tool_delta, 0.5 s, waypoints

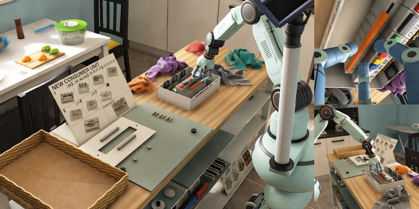R 223 965 1756, -24 95 18, -76 -30 58, 31, tips 0 -24 147, 22 8 147, -22 7 147. Base. Camera 1074, 0 54 84, 100 0 0

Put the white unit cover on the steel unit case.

R686520499510517483606t500447500i545530499m455531500 B500500500
